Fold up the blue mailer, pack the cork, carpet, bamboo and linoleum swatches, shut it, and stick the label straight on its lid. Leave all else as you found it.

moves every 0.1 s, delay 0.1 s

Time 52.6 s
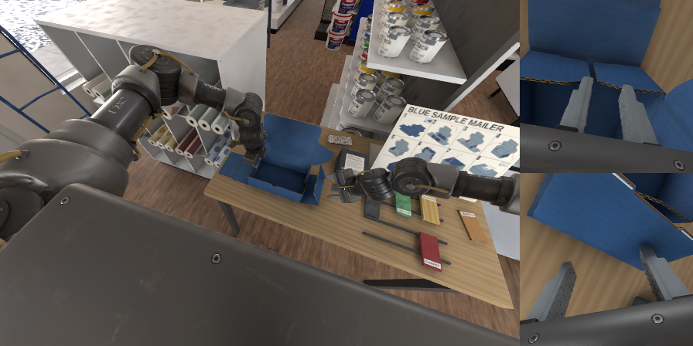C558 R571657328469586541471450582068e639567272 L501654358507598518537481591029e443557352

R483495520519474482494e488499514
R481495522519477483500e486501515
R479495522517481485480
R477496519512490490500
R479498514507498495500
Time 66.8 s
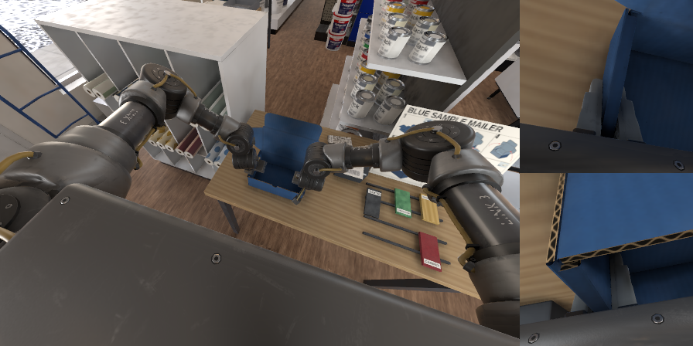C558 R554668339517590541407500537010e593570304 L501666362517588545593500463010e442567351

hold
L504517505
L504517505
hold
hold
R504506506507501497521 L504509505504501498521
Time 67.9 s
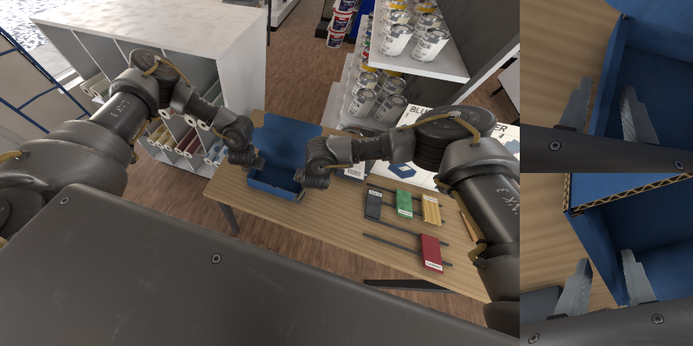C559 R552655333515590541409496542032e592562303 L498655354518589541594497466029e440559349

R521470478491530521500 L482464494477470494500
R536487481495535518515 L481477504481466496494
R546499481498539514500 L479486510485462498500
R550502480500540512513 L478488512488461498494
R554503478501540511500e549503464 L476489512489461498500
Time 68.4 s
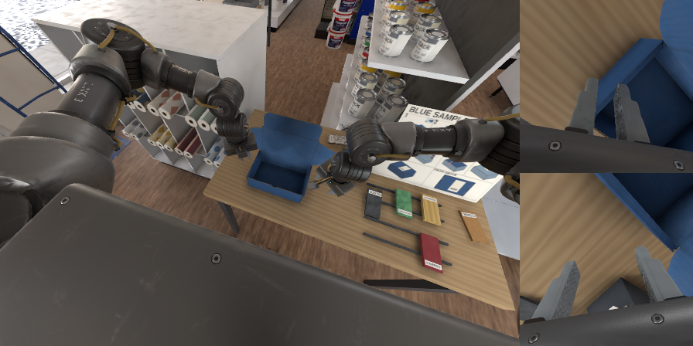C559 R564644323505596528444480580060e615553294 L490641354511597520598486517018e429545350

R558503478502539510504 L476489512489461498495e483491496
R564503478501538510500 L476490512489461499500
R568502479501535510500 L478491513490461499495
R571502479501532509500 L478492513490461499500
R569501480501529507500 L479491512490463499500
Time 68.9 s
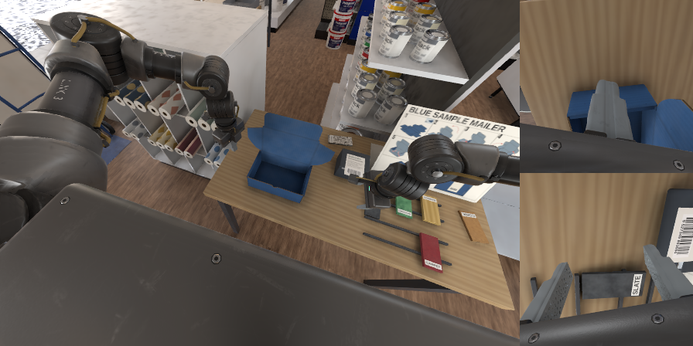C559 R594645313506596527509473596076e641555271 L478636360505600506564492576000e421542348

R569500480501527507500e534497435 L485494507493476500500
R568500481501527507500 L494498503497490500500
R569500482501527507500
R570501481501527507500 L501500500
R571501481501527507500
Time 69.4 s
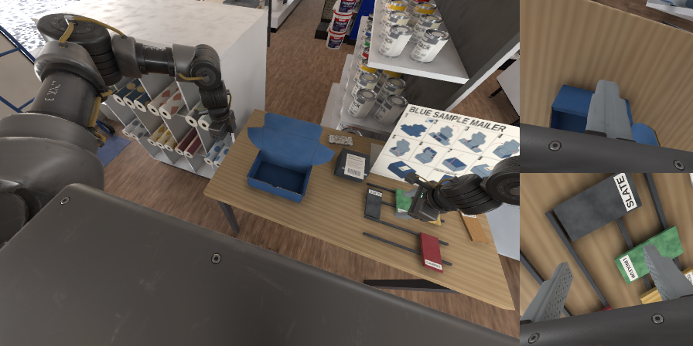C559 R631645302506597525560476576076e657554239 L473633364505600498533501594000e416542347

R570500480501528507500e507498459
R567500481501528507500e504497468
R568500481501527507500e503496475
R569501481501527507500
R570500481501528507500
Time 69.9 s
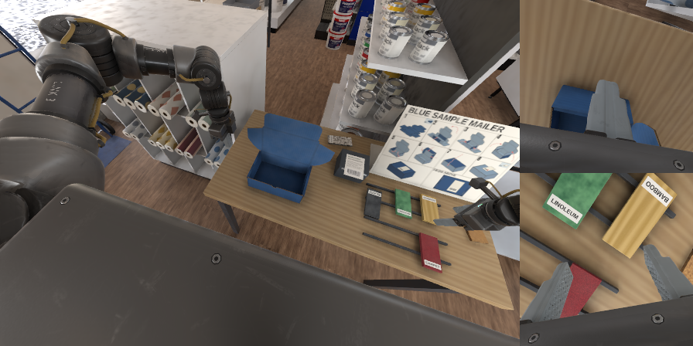C559 R666645291505597524591486539076e660553220 L473633364505600498534500594000e416542347

R569499481501528507500
R568501481501527507500
R565505483501526506500
R558512486501523505500
R539527492500516503500
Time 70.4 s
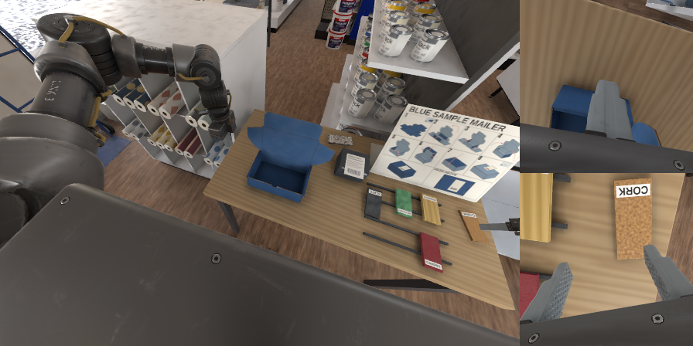C559 R697645283504597524600497497076e660555220 L473633364505600498534500594000e416542347

R521539498500508501500
R506531502
R501514501
hold
hold
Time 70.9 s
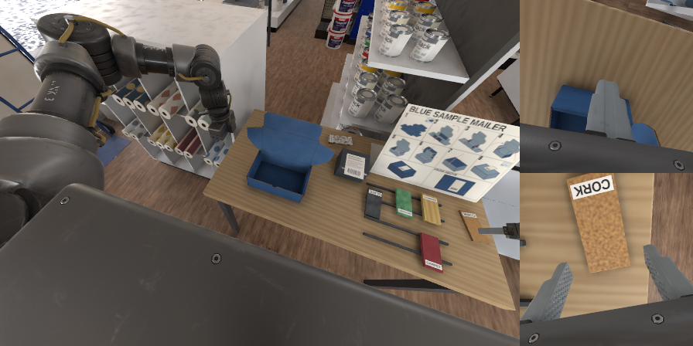C559 R708658280504597524598500482076e657564231 L473633364504600498534501594000e416542347

hold
R500501501
hold
L499499498
hold
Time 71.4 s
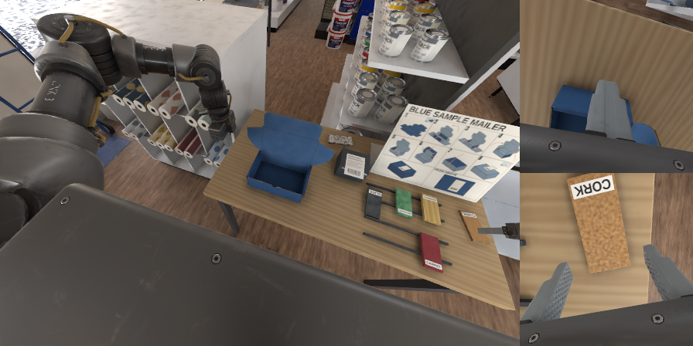C559 R708658280505597524598500482076e658564231 L473633364504600498534501594000e416542347

L499499498
hold
hold
R500511501500501500500
R500521503
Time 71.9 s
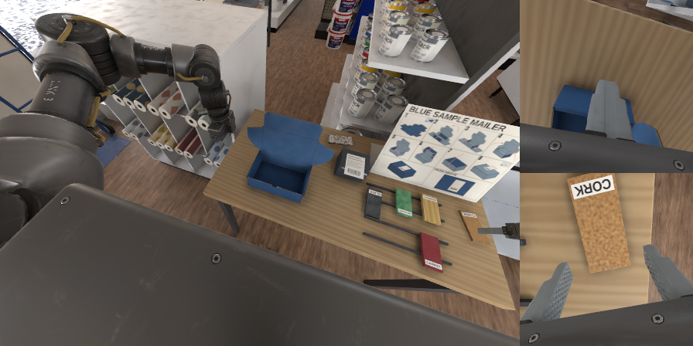C559 R708658280505597524598500482076e658564231 L473633363505600498534500594000e416542347

R500525504
R500520504
R500517503
R500514503500501500464
R500509502
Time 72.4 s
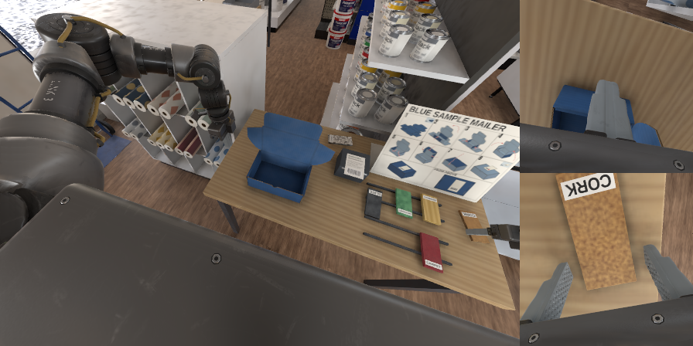C559 R708668282505597524598500481076e655572237 L472633363505600498534501594000e415542347

hold
hold
hold
hold
R500497500
R499482500
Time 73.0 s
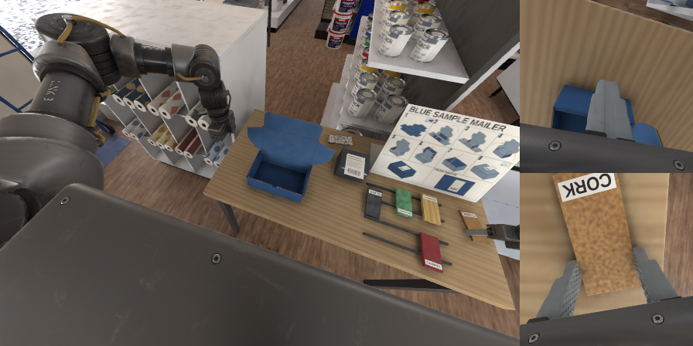C559 R708670283505597524598500481055e653574240 L473633363505600498534500594000e416542347

R496465501e513467477
R486448503500499500500
R472444505500498500500
R455454510500494500500
R442471514500489501500
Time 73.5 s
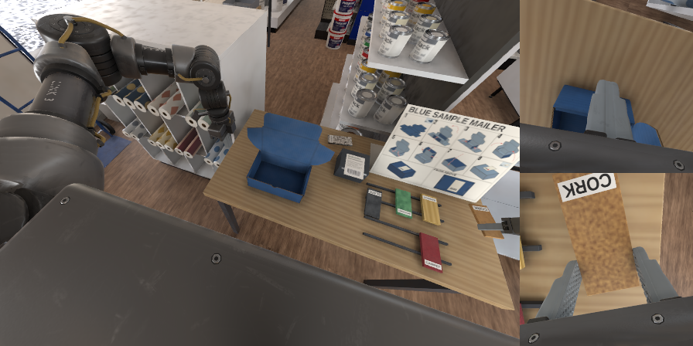C559 R703653284505597524598499481055e659560227 L472633363504600498534501594000e415543347

R434488517500486501500
R431497518499485501500
R429501518499484501500e500498505
R429500518500484501500e499498509
R428500517500484501500e499498516
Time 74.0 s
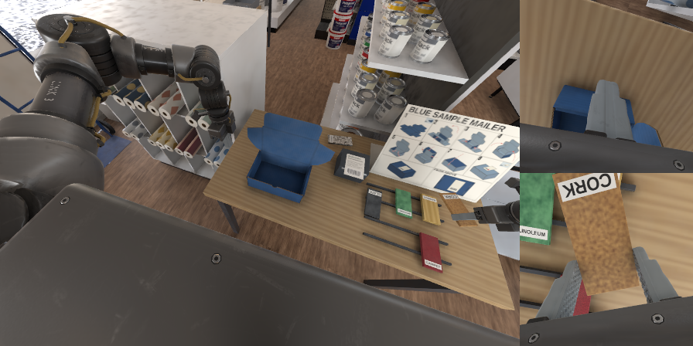C559 R672645292500597524600499503055e660555220 L472633363504600498534501594000e415542347

R429500516500484501500e498501520 L499500500
R430501517500484501500
R430500518500484501500
R430501517500484501500
R430500517500484500500
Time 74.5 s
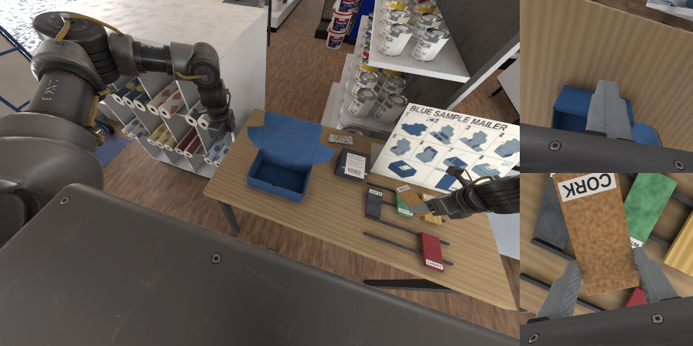C559 R637644301493597523595500530055e659554231 L472632363505600498534500594000e415542347

R431500517500485500500
R429500517500485500500e481502551
R429499517500484501500e476502553
R431499518500484501500
R431501519499484500500
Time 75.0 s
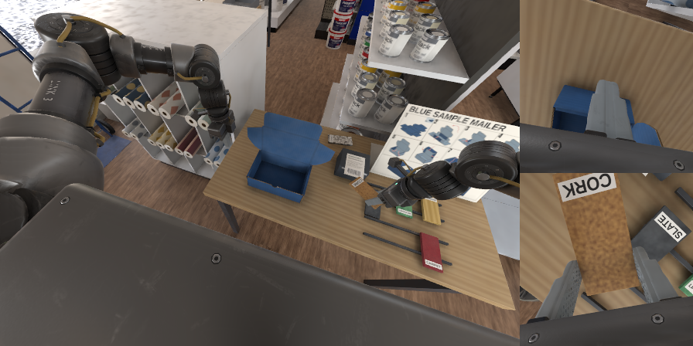C559 R602645310487597521584499555055e651558254 L472633363505600498534500594000e415542347

R432500521500483500500
R432500523500482500500e457502553
R433501525500481500500
R433501527500481500500
R434501528500481501500
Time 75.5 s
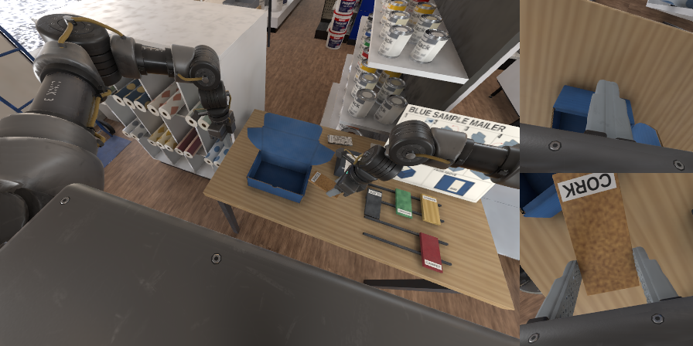C559 R568645321482597515564500577055e631560281 L472633363504600498534500594000e415542347

R436501528501482501500
R440502527501484500500e442499533
R446503527501488500500e445498527
R456504525
R475503516500498500500
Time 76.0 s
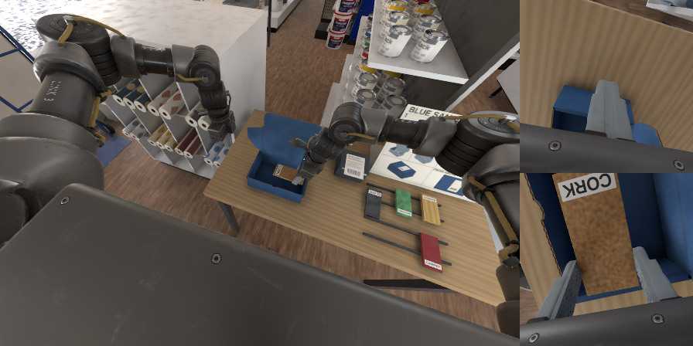C559 R538647336478597509539500592055e603561300 L472633363505600498534500594000e416542347

R491501506
hold
R502500499
hold
hold
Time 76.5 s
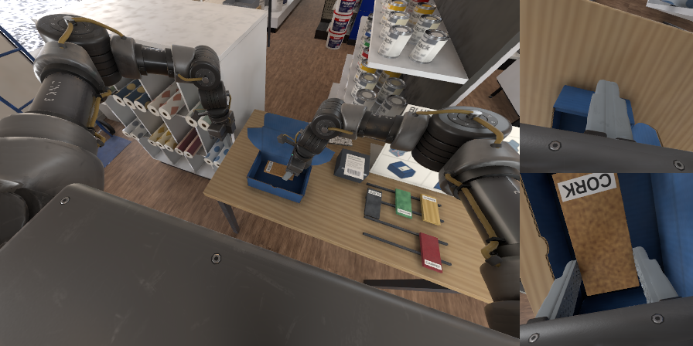C559 R531648340478597509537500593055e595562303 L472633363504600498534500594000e415543347

hold
R500499498
R500498497
hold
hold
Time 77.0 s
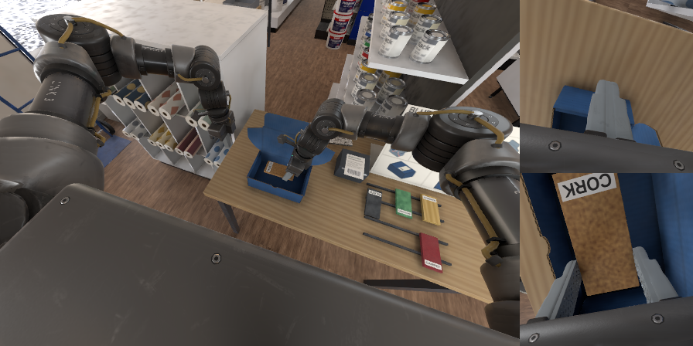C559 R531648339478597509537500593055e596562303 L472633363505600498534501594000e416543347

hold
R501518501
R502536502
R501548501
R501545501
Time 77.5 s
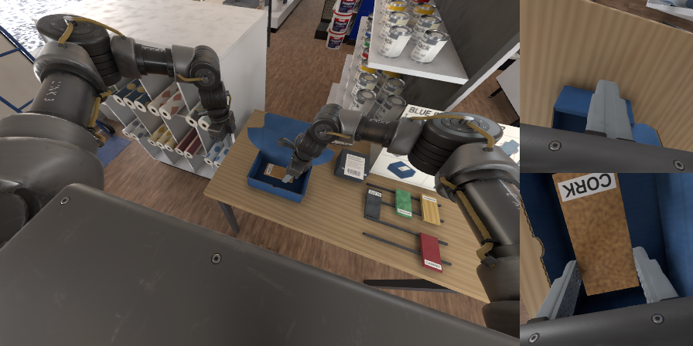C559 R531654340478597508537501593055e595566302 L472633363505600498534500594000e416543347

R500536499
R500525499501500500517
R500512500
hold
hold
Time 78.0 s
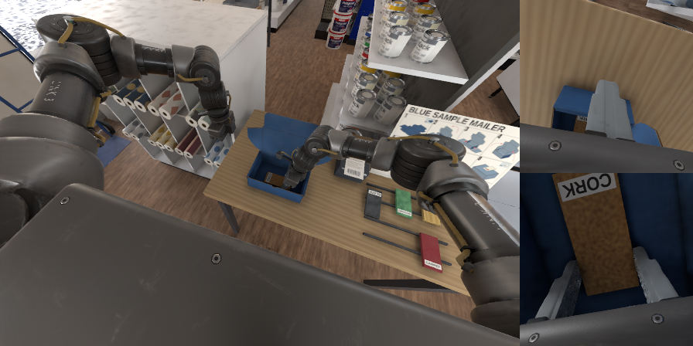C559 R531670340478597509537500593061e592577301 L472633363505600498534500594000e416543347

R500497499
R503482498e508485502
R509463495e518473502
R522449488500502500500e533466497
R533448480500505500500e545467489
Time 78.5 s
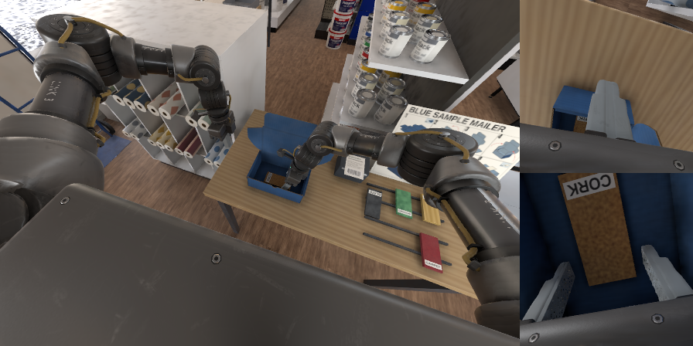C559 R533663339478597509537500593072e595571301 L472633363505600498534501594000e416542347

R547459474499512500500e554474480
R557474470498519500503e557485472
R563488467497526499500e557492466
R565495466497529499500e555496461
R564499466497529499500e551497458
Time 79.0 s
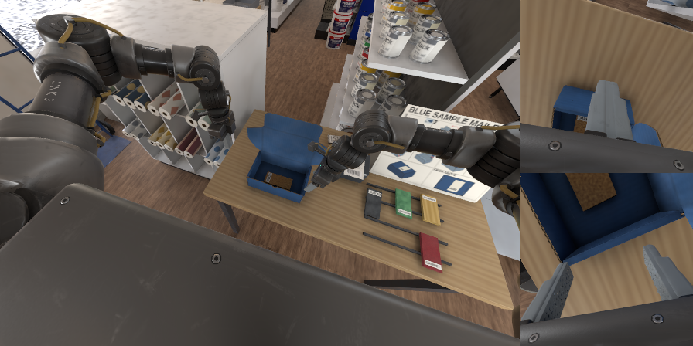C559 R556645326481597513559501581075e621561290 L472633363505600498534501594000e415543347

R564499465498528499500e548496454
R563499464498527499500
R562499463498526499500
R562500462498524499500
R561500461498522499500
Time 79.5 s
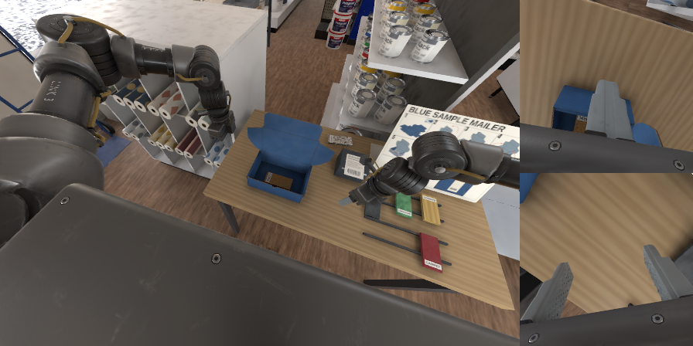C559 R584645310489598517588502548075e644559266 L472633363505600498534501594000e416543347

R561500461498522500500
R561500461498522500500e526492434
R561500460498522499500e520492435
R560500461498521499500e514493437
R560500461498522499500e509494439
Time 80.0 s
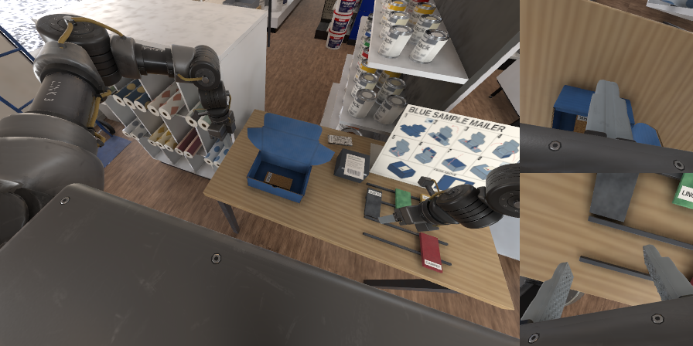C559 R618645288497599517600502507075e658556234 L472633363505600498534501594000e415543347

R561500462498522499500e505493442
R558502463499521499500
R555507465499520499500
R541521474499514499500
R525532486499509499500
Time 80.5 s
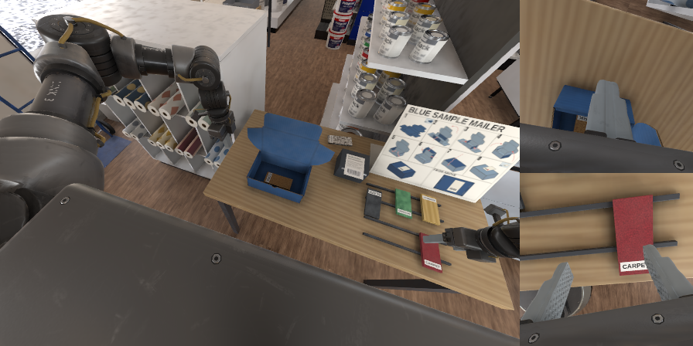C559 R647646269503599514595501470075e660554205 L472633363505600498534500594000e415543347

R511527495
R503512500
R500501501
hold
hold
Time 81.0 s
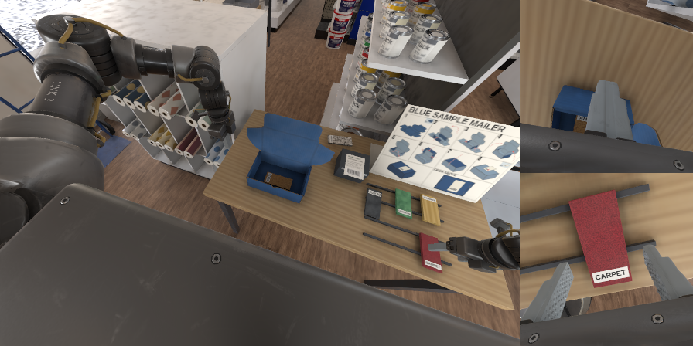C559 R654655265505599513593500463075e660556204 L472633363505600498534501594000e415543347

hold
R500511502
R499521503
R499525503
R500521503
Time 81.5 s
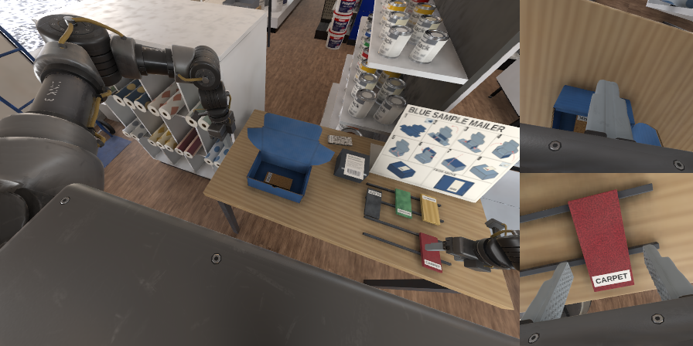C559 R654658266505599513593500463075e660558206 L472633363505600498534500594000e416543347

R501517502
R500514501500500500465
R500509501
hold
hold
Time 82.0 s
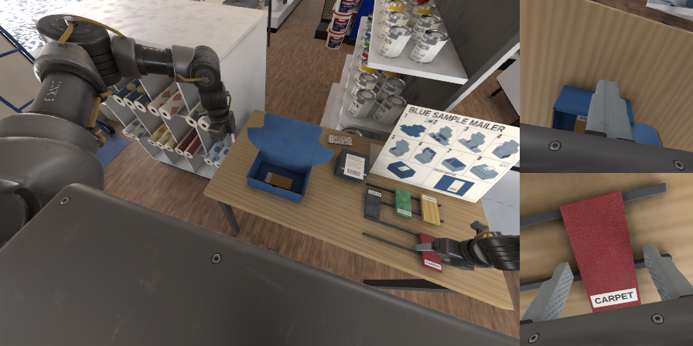C559 R654668267505599513593500463070e660561210 L472633363505600498534500594000e415543347

hold
hold
R500496500
R498482501
R495464503
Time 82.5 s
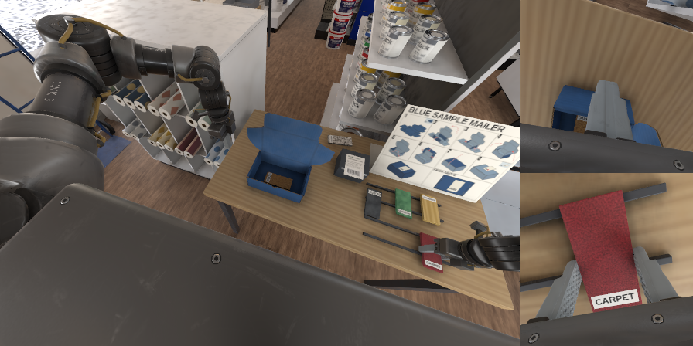C559 R654667267505599513593500463055e659561210 L472633363505600498534501594000e415543347

R484451510500498500500e502482498
R471448518500495500500
R456461528500489500500
R445478535499482500500
R439493538499477500500
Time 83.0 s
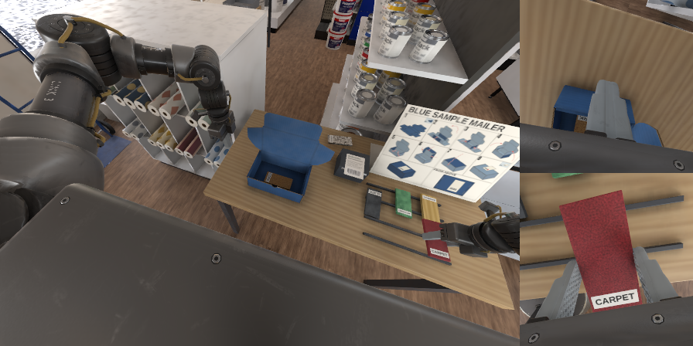C558 R641646275504599514596500472055e660555212 L472633363505600498534500594000e416542347

R437498539499476500500e491503567
R437500538500476501500e485502568
R437500539500476500500
R438500538500476500500
R438499538500476500500
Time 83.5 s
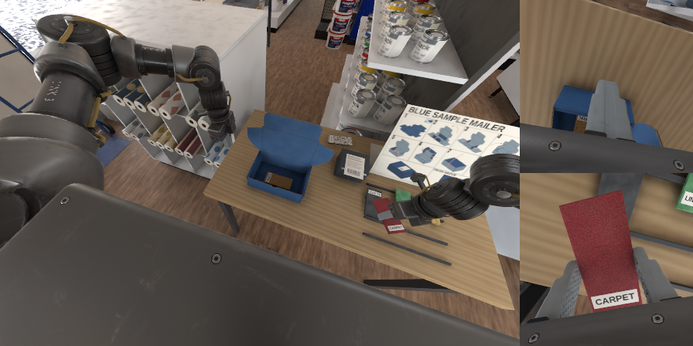C559 R610645295499599513599499514055e655556245 L472633363504600498534500594000e416543347

R437500538500476501500
R436500537500475501500e459502560
R437500536501476501500e454501556
R436499535501475500500e452499552
R435501532500475500500
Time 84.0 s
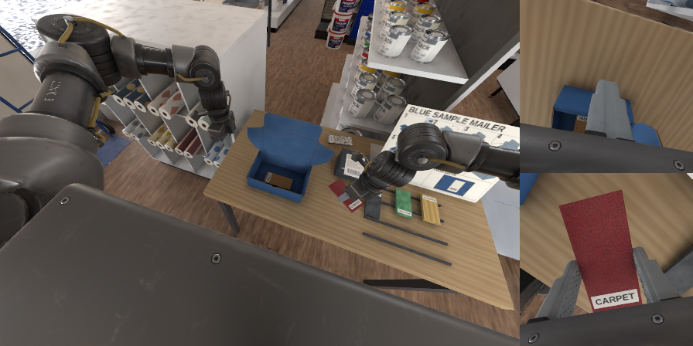C559 R579645314493599511585500553055e637558276 L472633363504600498534500594000e415542347

R434501531500475500500
R434501530501476500500
R434500530501476500500
R435501530501476500500e437498530
R438502530500478500500e437496524
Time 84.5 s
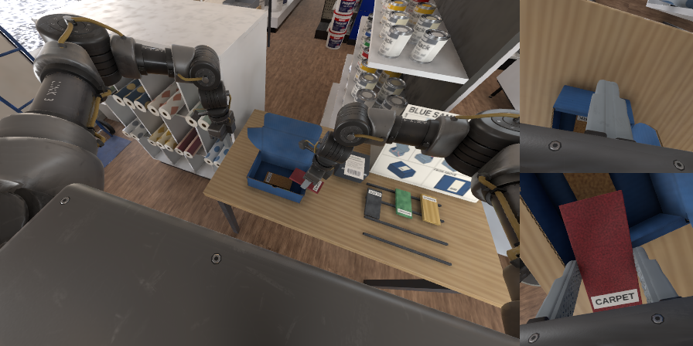C559 R546646330489599507554500584055e608559298 L472633363504600498534500594000e415542347

R445503529500484501500e440498519
R456504526501492500500e449501512
R475503517e469502506
Re488501502
hold
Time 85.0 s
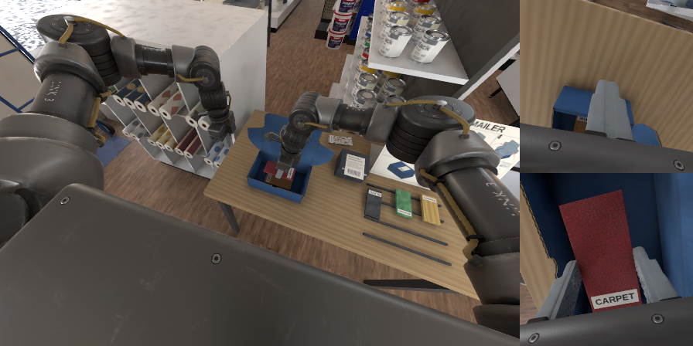C559 R525648342488599505537500593055e582559307 L473633363505600498534500594000e416543347

R502500500500500501500
R501500500
hold
R500509500
R501525501
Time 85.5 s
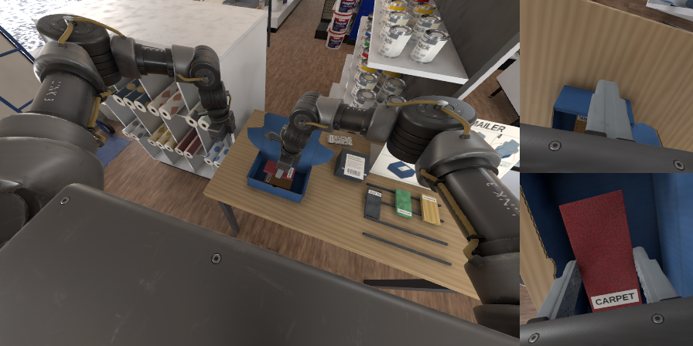C559 R525648342487599505537500593055e582559307 L472633363505600498534500594000e416543347

R502539501
R501543501
R500537500
R500527500
R500516500501500500517
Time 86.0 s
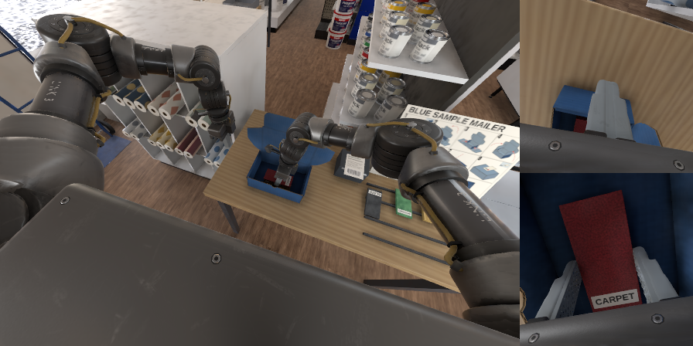C559 R525665343487599505537500593055e578570305 L472633363505600498534501594000e416543347

hold
R501502499500500500500
hold
hold
hold
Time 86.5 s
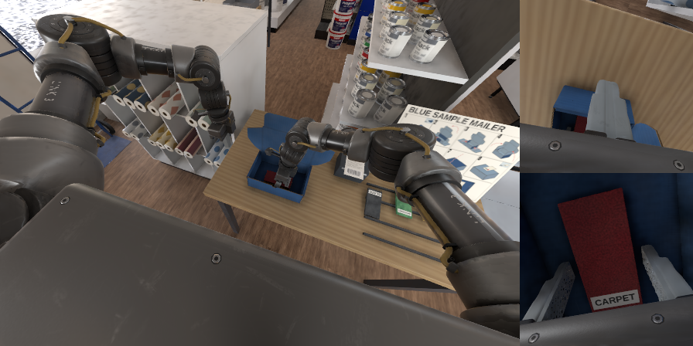C559 R525668343487599505537500593072e577573305 L472633363505600498534501594000e416543347

R501489498 L500499499
R505472496e512479504
R516457492500501500500
R529452484500503500500
R543457477500507500500
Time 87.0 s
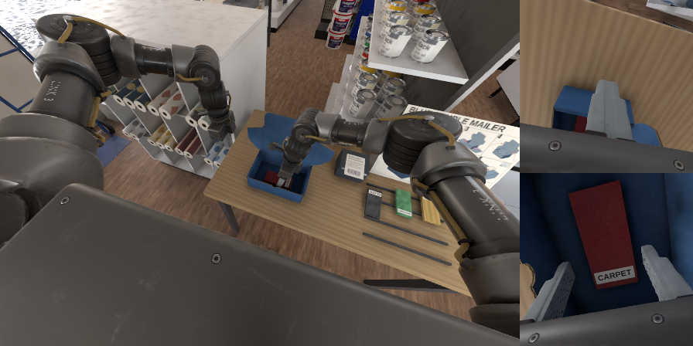C559 R529656340487599506538500592072e583566305 L473633363505600498534501594000e416542347

R554470473499514500500
R562484471499520500503e563491476
R566494470499524500500e563496470
R566498470499525500500e561499465
R566499471499525500500e558498461
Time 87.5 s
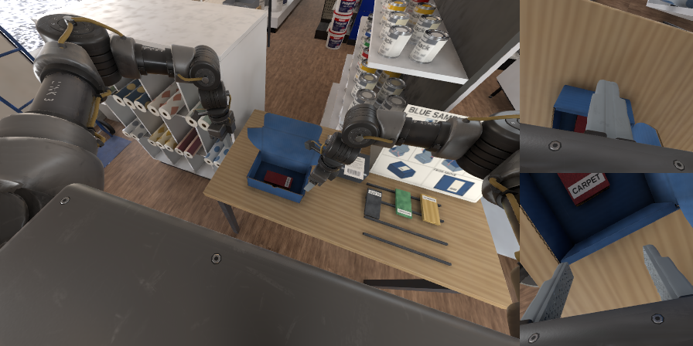C559 R557646327489599509563500577075e612559296 L472633363505600498534501594000e415543347

R567499474500525500500
R568499477500524500500
R568500481499523500500
R568500486499522500500
R569500489500521500500e533494455
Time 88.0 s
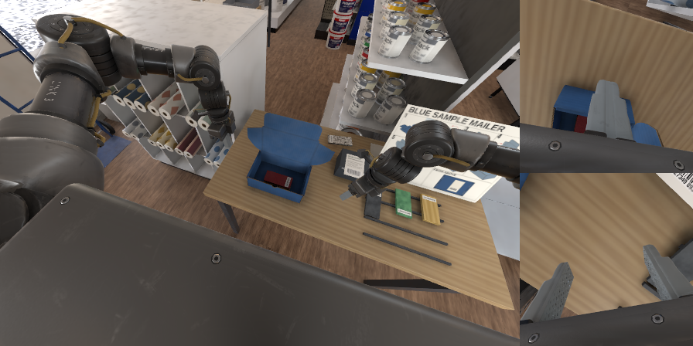C559 R587645315493599513588500548075e638558274 L472633363505600498534500594000e415543347

R571500491500521500500
R571499493500521499500
R571499493500520499500
R571500493500520500500
R571500493500521500500e512497471
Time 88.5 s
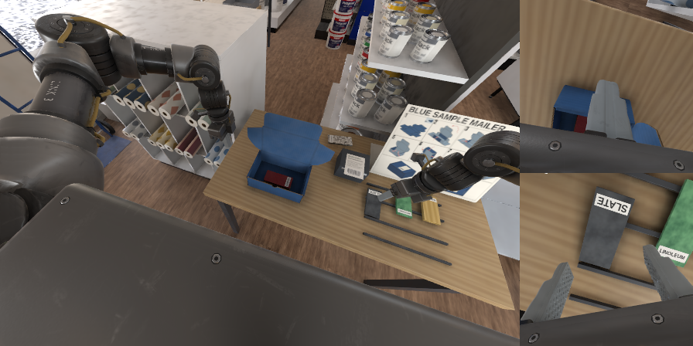C559 R625645310498599514599500511075e652556252 L472633363505600498534500594000e415542347

R571500493500521500500e509496477
R571500493500520499500e506497482
R569501493500520499500e504499487
R567503493500520499500e502500495
R555513495500516499500
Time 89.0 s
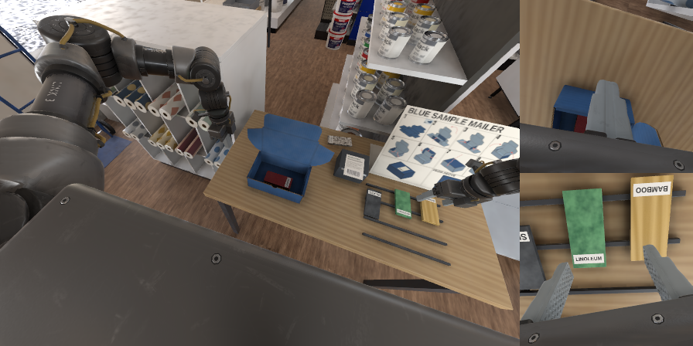C559 R661646306503599513597501475075e656555241 L472634363505600498534500594000e416542347

R537527499500510499500
R518531501500505499500
R507520501
hold
hold
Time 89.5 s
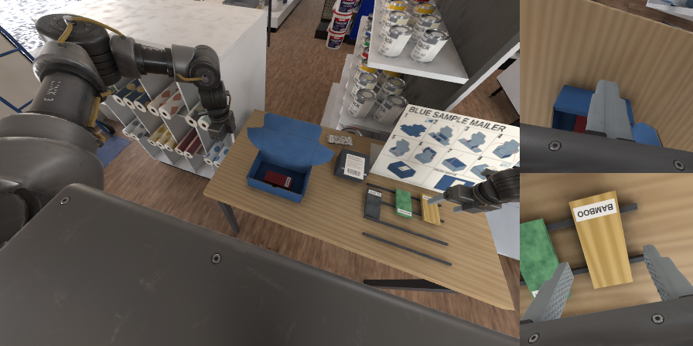C559 R674655305505599512593500462075e655560243 L472633363504600498534501594000e415542347

hold
hold
hold
R499511501
R499521501
